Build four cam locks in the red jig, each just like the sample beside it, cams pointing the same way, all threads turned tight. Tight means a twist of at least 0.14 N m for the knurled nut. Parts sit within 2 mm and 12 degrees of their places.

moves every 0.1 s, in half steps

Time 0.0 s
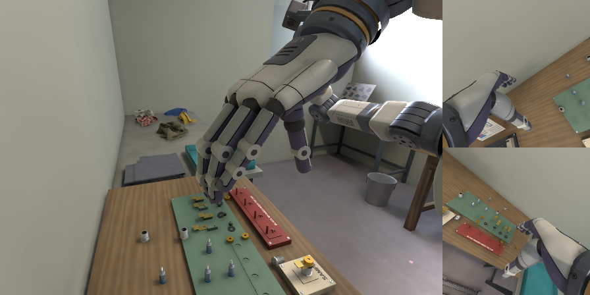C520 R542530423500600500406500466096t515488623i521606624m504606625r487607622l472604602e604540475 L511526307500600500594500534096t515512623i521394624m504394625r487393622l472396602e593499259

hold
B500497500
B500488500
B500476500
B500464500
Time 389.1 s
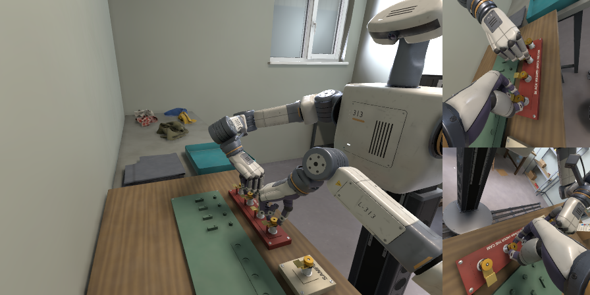C520 R525597411500600500575500434007t515531624i515561625m506544573r490540565l479539559e529560501 L537597378500600499575500434006t516468624i516439625m506456573r490460565l478460559e596575296

R499500502500614500500m500500497r500500497l501501497 L500500500500612500500t500491497m500500497r500500497l501499497
R499500502498614499500m500500497r500500497 L500500500500612500500m500500497r500500497
R500500500498610501500m500500497r500500497l501500498 L500500500500610500500m500500497l500500498
R502500501498604501500t502508498m500500497r500500497l500500498e528506533 L500498500501606498500t500492498m500500497r500500497l500500498
R502500501500600500500 L500500500501602498500
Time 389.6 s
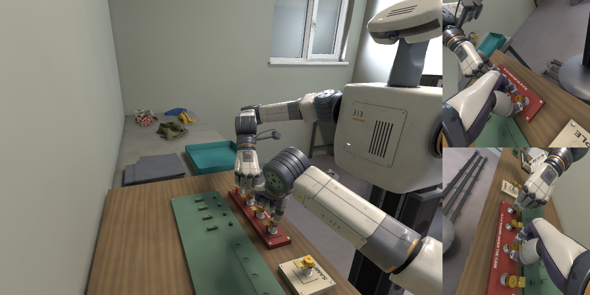C520 R525597411500600500490500400006t514532624i515561626m506544568r490540561l479539555e538557516 L537597378500600499490499400005t516468624i516439626m507456568r490460560l479460555e587570300

R500500500500598500500m500500497r500500497l500500498 L500500500500598500500m500500497r500499497l500499498
R498498499498570501500 L500500500500570500500
R500498500498534501500m500500497r500501498l500501498 L500498500500532500500m500500497r500499498l500499498
hold
Rm500500497r499501499 Lm500499498r500499499l500499498
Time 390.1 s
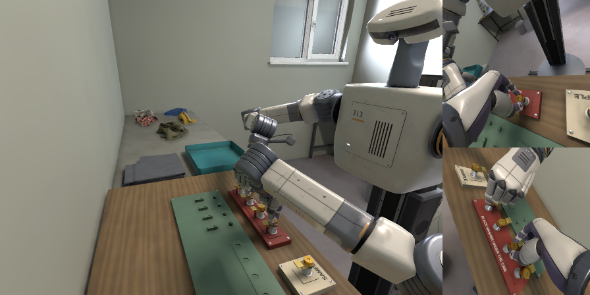C520 R525597411500600499444499417006t515531624i515561625m507545565r490541558l479540552e538560515 L537597378500600500445500417005t515468624i516439626m507456565r490459557l478458552e578568308

R501500498 L500500500
Rt501505499i501495499m500500499r500501499 Lt500495499i500506499
R500500500502496501500t500501500i500499500m500500501r501500500 L500500500500498500500t500499500i500501500m500501501l500501501
R502500501502482501500t500498500i500502500m500500502 L500500500500482500500t500502500i500498500r500501500
R502502501502448499500t500496500i499504500 L500502500500448500500t500504500i500496500
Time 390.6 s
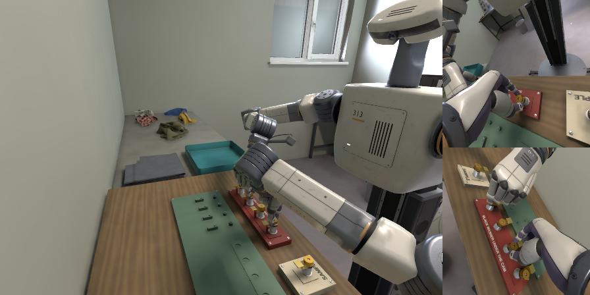C520 R525597411500600500449500414008t515530624i515562626m507544564r491541557l479541552e538560515 L537597378500600500448500414007t515469625i516438626m507456564r490458557l478459552e579568308

R500502500501420498500 L500500500500418500500
R498500499498406499500t500499500i500502500 L500500500499404502500t500502500i500497500m500500501r500500501l500500501
R500498500498404499500i500501500m500500501r500500501l500500501 L500500500499404502500m500499504r500502503l501502503
R500498500500398500500m500498504r499500503l500498503 L500500500502400501500m500500504r500501506l501502505
R500498500500390500500m500498504r499499503l500499505 L500500500502392501500i499500500r500500504
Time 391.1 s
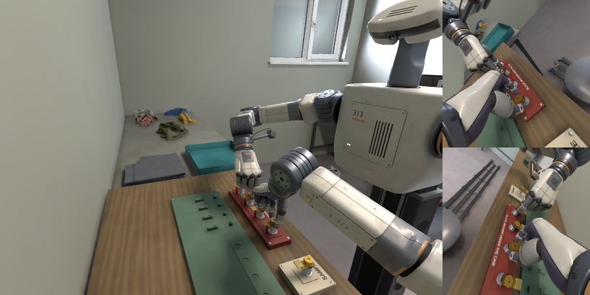C520 R525597412500600501523501403012t515528624i515566626m507544566r491541558l478540553e536558513 L537597378500600499524499403012t515472624i516434626m507456568r491461560l478461555e592572297

R501500498498386499500t500499500m500498504r499499506e456508428 L502500501502388501500m500502504r500500503l500500503
R501500498498382499500m500499503l500500503 L502500501502384501500m500501504r500500502
R500500500500392500500m500500502r500500504l501499502 L500500500501392502500r500500502l500500502
R500500500500432500500m500500502l500500502 L498498501501432502500m500500502r500500502
R500500500502472501500m500500502r500500502l501500502 L498498501500472500500m499499502
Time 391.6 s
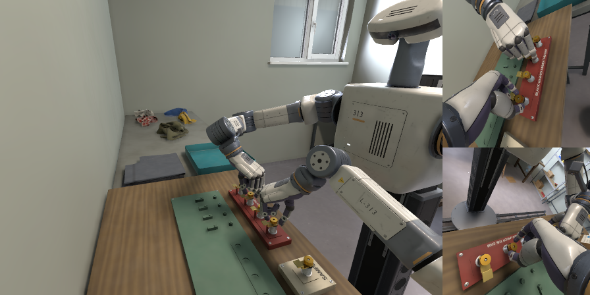C520 R525597411500600499589500455012t515527624i515566626m507542571r490540565l479539558e526560495 L537597378499600500589501455012t515472624i515434626m507457572r491460564l478461559e595576297

Lr500500502l501500501
Rm500501502
Rt500501500i500498499m499502503 Lt500499500i500503500
R498500499500502500500t500505500i500493499 Lt500495500i501507500m500500501
R498500499500504500500i500494500 L501502498500504500500i501507500
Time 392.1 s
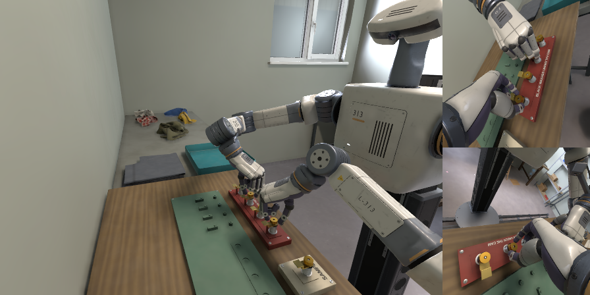C520 R525597411500600500590500457010t515529624i515564625m506543574r490540566l479539560e526560494 L537597378500600500590500457009t515471624i515436626m506457574r491460566l479461559e595576298

R499500502500510500500t500504500 L501502498500510500500t500495500i501508500
R499500502500518500500t500501500i500499500 L500500500500518500500t500498499i500505498
R500502500500546500500t501505499i501494498m500500498r500500499l500500499 L500500500498544499500t500494498i501509497m500500498r499499498l500500499
R500502500500580500500t501508498i501491497m500500497r500500497l500500497 L500502500498580499500t500491497i501510496m500500497r500500497l500500497
R499502502500606500500i501492497l501500497e542486582 L501500498500606500500
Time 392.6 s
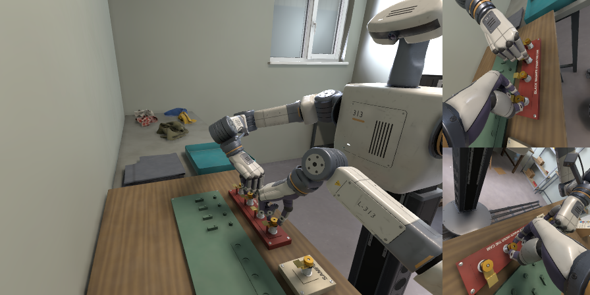C520 R525597411500600501573500431006t514531624i516561625m506544573r490540565l479539559e529560501 L537597378500600499573499432006t516469624i515440626m506457573r490460564l479461558e596573295

R499500502499614502500t501510497i501491497m500500497r500500497 L500500500501614498500m500500497r500500497l501500497e481482503
R499500502498614501500t502509498m500500497r500500497l501501497 L500500500501614498500m500500497r500500497
R500500500498608499500m500500497 L500500500501608498500i502510497m500500497r500500497l501499498
R500500500498604499500m500500497r500500497l500500498e527512530 L498500499502604501500m500500497r500500497l500500498
R500500500499602502500m500500497r500501497l500500498 L500500500502602501500
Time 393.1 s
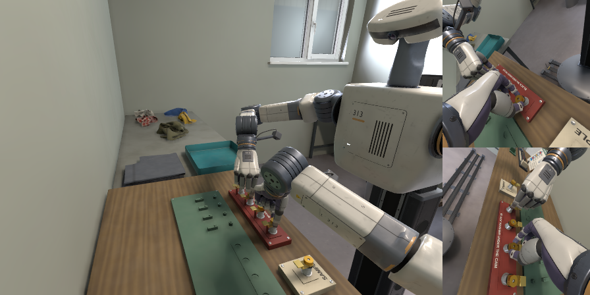C520 R525597411500600501487501401006t514532624i515561625m506544569r490540561l479540554e538557516 L537597378500600499487499401006t516469624i516440626m506456569r491460560l479460554e587569300

R500500500499594502500 L500498500500596500500m500500497r500499497l500500498
R500500500498562501500m500500497r500501497l500501498 L500500500498562499500
R500500500498528499500 L498500499500526500500m500500497l500499498
R500500500500506500500m500500497r500501498 L500500500500504500500
R501500498m500500497l500501499 Lm500499497r499499499l500499499
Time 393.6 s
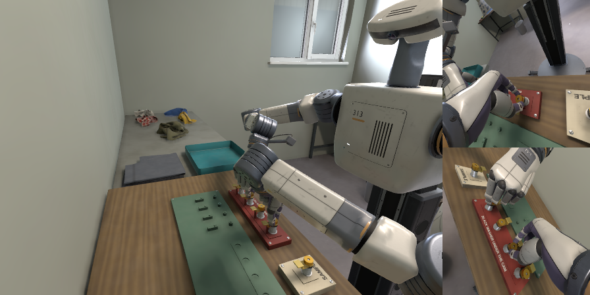C520 R525597411500600500444500417006t515532624i515561625m506544565r490541557l479541552e538561515 L537597378500600500445500417006t516469624i516440626m506456565r491459557l479460552e578567308

hold
Rm500501499r499502499l500501499
Lr500498499l500499499
hold
Rt501505499i501496499r500499500 Lt500496499i501505499r500499500
